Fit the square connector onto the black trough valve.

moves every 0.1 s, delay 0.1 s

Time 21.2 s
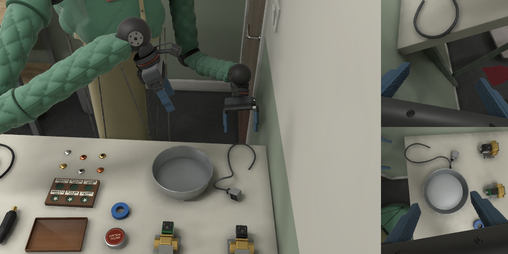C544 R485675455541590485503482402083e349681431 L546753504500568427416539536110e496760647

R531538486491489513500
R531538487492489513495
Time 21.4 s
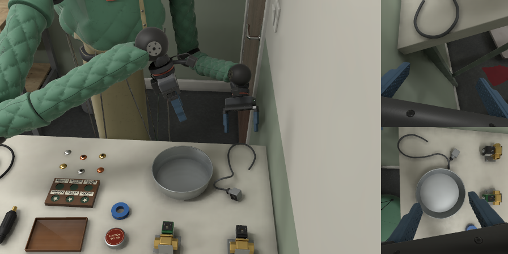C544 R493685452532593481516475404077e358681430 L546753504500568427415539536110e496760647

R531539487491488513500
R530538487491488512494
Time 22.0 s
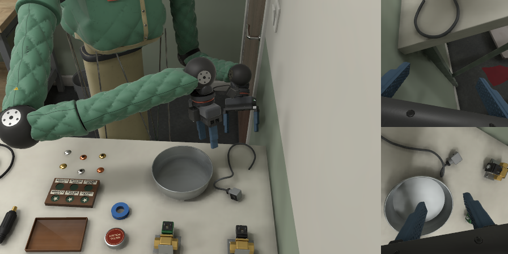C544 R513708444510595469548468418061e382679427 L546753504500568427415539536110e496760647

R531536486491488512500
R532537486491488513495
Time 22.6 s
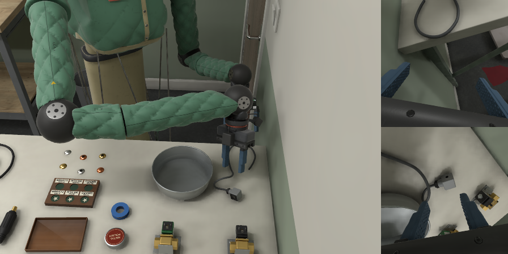C544 R531728437496589455572471437051e407675429 L546753504500568426415539536110e495760648

R506509496498497503500
R501504498
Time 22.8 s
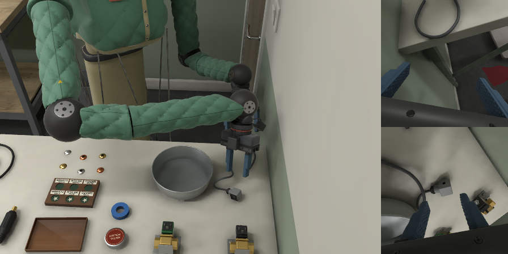C544 R534731436494588452576473441051e411675430 L547753504500568426415539536110e495760647

hold
hold
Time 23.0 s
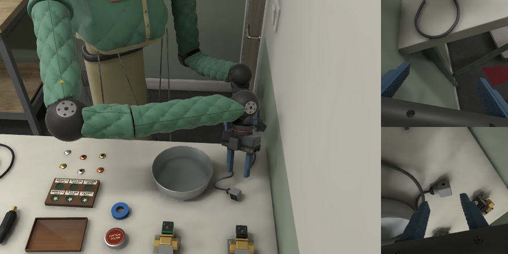C544 R535732435494587452577473442051e412674430 L546753504500568426415539536110e495760648

hold
L500503498
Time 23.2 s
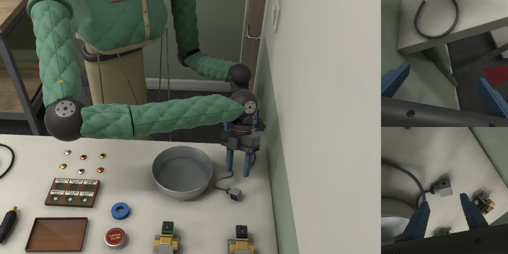C544 R534731436494587452577473442051e411674430 L546752504500568426415540536110e495760648

hold
R502505497
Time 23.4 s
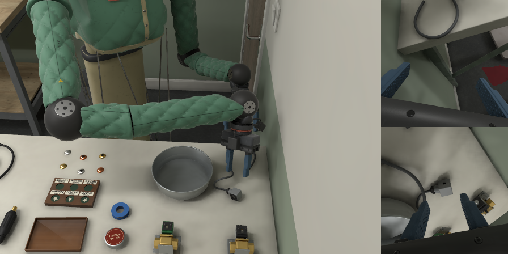C544 R534731436494587452576473442051e412675430 L546753504500568426416540536110e495760648

R502506496
hold
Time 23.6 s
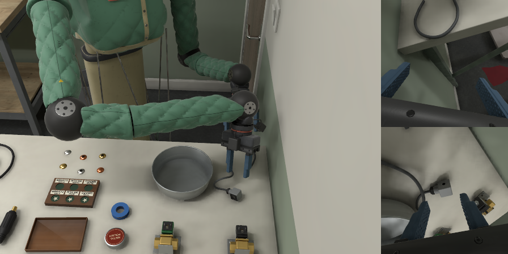C544 R535732435494587452576473442051e412675430 L546753504500568426415539536110e495760647

hold
hold
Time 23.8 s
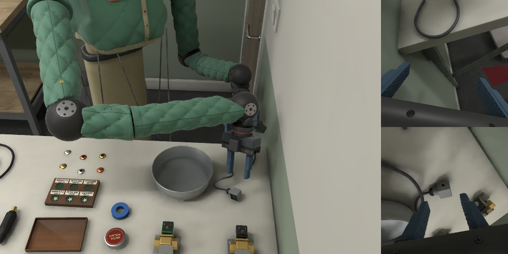C544 R535733435494587452577473442051e412675430 L547753504500568426415539536110e495760647

hold
R499506496500500500485
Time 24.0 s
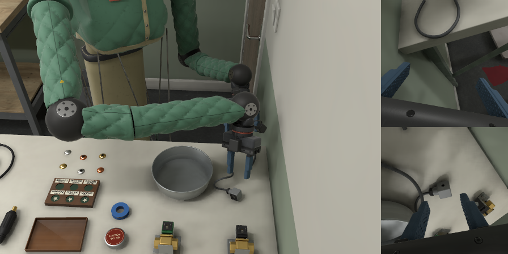C544 R535733435494587452577473442051e412675430 L547753504500568426415539536110e495760647

R499512492
R499518489
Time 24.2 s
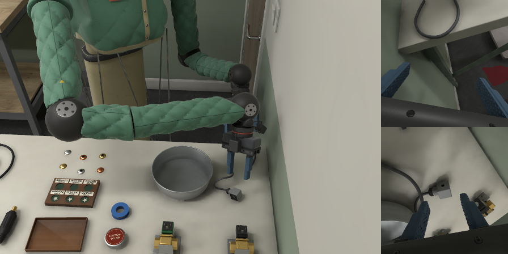C544 R535734434494587452577473442047e412675430 L546753504500568426415540536110e495760648

R499520488501499501500e517507508
R500518490e517507508
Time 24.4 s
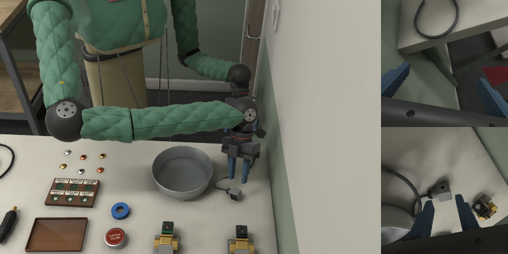C544 R534737432494587452577473442036e412676430 L546753504500568426415540536110e495760648

R499515492e516505507
R498512494e516505507
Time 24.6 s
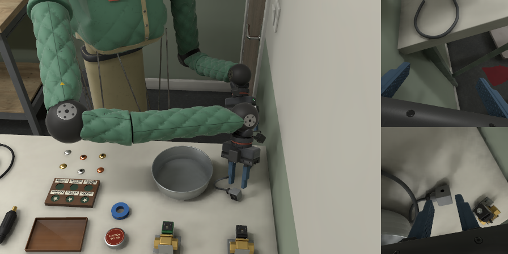C544 R535740430494588452577474442036e412678431 L546753504500568426415539536110e495760648

R498510495e516503506
R499508496
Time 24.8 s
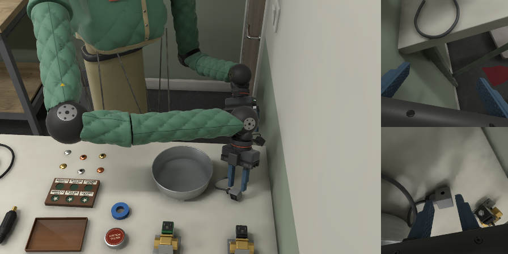C544 R534742430493588452577474442036e411679431 L546753504500568426415539536110e495760647

R499506496
hold
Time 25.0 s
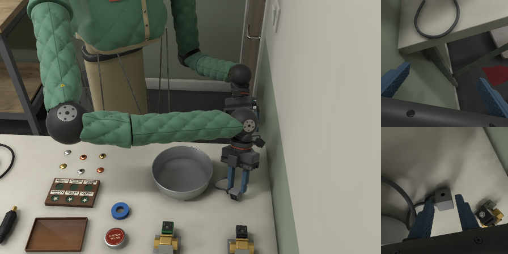C544 R534744429494588452577474442036e411679432 L546753504500568426415539536110e495760648

hold
R500502498500500500464
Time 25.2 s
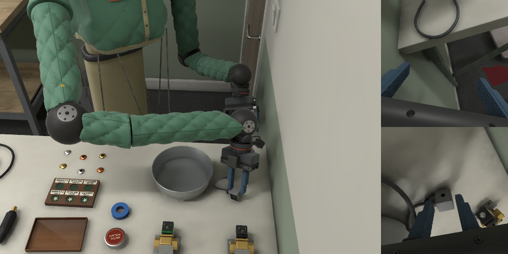C544 R534744429494588452577474442036e411679432 L546753504500568426415539536110e495760648

hold
hold
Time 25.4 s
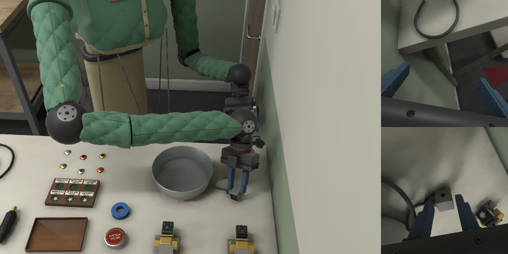C544 R534744429494588452577474442036e411679432 L546753504500568426415540536110e495760648

hold
hold
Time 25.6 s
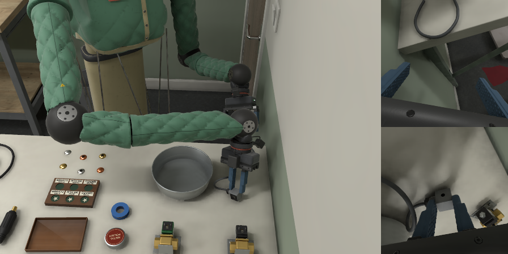C544 R534744429494587452577474442027e411679432 L546753504500568426415539536110e495760648

hold
hold
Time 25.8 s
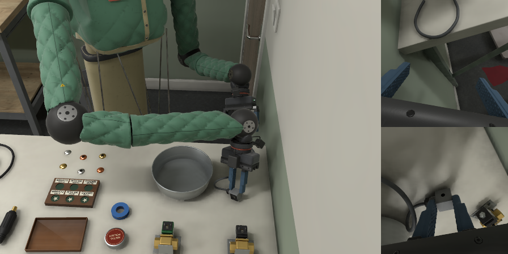C544 R534744429494587452577474442027e411679432 L546753504500568426415539536110e495760647

hold
R499502499
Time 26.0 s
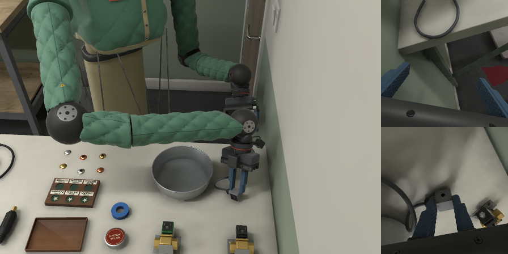C544 R534744429494587452577474442027e411679432 L546753504500568426415539536110e495760647

hold
R499502499
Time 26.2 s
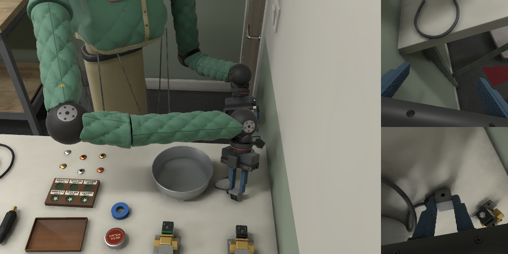C544 R534744429494587452577474442027e411679432 L546753504500568426415539536110e495760648

hold
hold
